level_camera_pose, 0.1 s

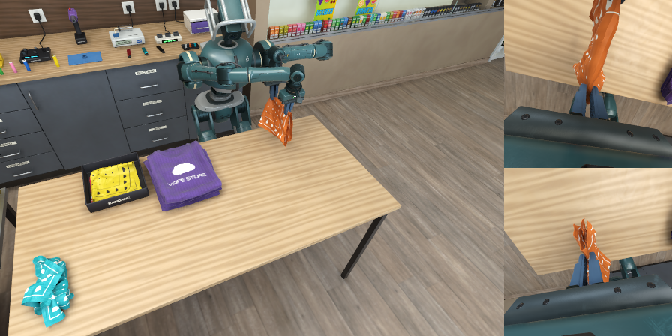R 215 831 1186, -5 99 9, -90 -1 -43, 5. L 156 835 1314, 5 99 -10, -90 0 -43, 9. Base. Camera 1102, 4 72 70, 100 -6 0
R554708546495599509410499457005 L539709578505599490410500457009 B500500500

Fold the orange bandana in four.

R554708546495599509410499457004 L539709579505599490410500457005 B498468500
